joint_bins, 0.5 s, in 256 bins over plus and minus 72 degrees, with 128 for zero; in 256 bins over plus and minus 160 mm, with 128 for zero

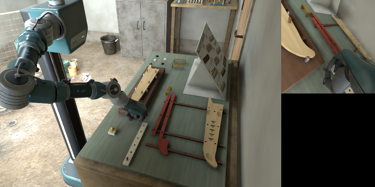R joints 74 66 -105 118 41 -38 49, 472 -180 26, -1 0 -100, 90 44 -1, 0, tips 18 38 106, 19 54 108, 6 45 65, -10 41 58, -22 40 53. Torso joints 800. Base. Camera 747 -844 700, -29 76 -59, 94 32 -4

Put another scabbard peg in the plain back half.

118 131 136 147 104 99 169 0 128 128 128 128 128 128 128 128 128 128 128 128 128 128 128 128 128 128 128
